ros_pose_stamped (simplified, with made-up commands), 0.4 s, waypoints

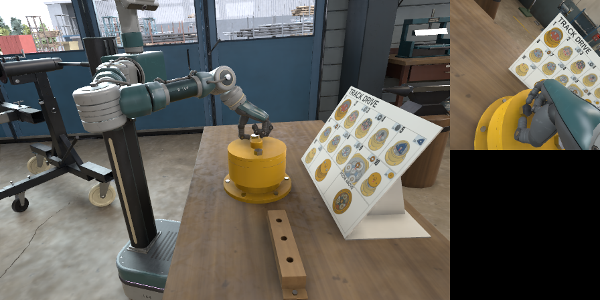R 543 -171 132, -1 -1 -100, 92 39 -2, 16, tips 17 25 107, 17 69 107, 6 43 74, -10 40 65, -21 39 59. Base. Camera 687 -963 453, -27 87 -40, 96 27 -6
pose: {position: {x: 0.5431, y: -0.1715, z: 0.1315}, orientation: {x: -0.552, y: -0.834, z: 0.009, w: 0.001}}
gripper: {position: 0.0159}
thumb: {thumb_x: 0.0170, thumb_y: 0.0251, thumb_z: 0.1065}
index: {index_x: 0.0170, index_y: 0.0689, index_z: 0.1073}
middle: {middle_x: 0.0064, middle_y: 0.0432, middle_z: 0.0740}
ring: {ring_x: -0.0096, ring_y: 0.0399, ring_z: 0.0654}
little: {little_x: -0.0212, little_y: 0.0395, little_z: 0.0593}
base: {forward: 0.0000, left: 0.0000, turn_left: 0.000}

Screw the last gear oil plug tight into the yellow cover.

pose: {position: {x: 0.5430, y: -0.1700, z: 0.1335}, orientation: {x: -0.217, y: -0.976, z: 0.002, w: 0.004}}
gripper: {position: 0.0089}
thumb: {thumb_x: 0.0170, thumb_y: 0.0302, thumb_z: 0.1065}
index: {index_x: 0.0170, index_y: 0.0639, index_z: 0.1083}
middle: {middle_x: 0.0064, middle_y: 0.0432, middle_z: 0.0742}
ring: {ring_x: -0.0096, ring_y: 0.0405, ring_z: 0.0656}
little: {little_x: -0.0214, little_y: 0.0395, little_z: 0.0587}
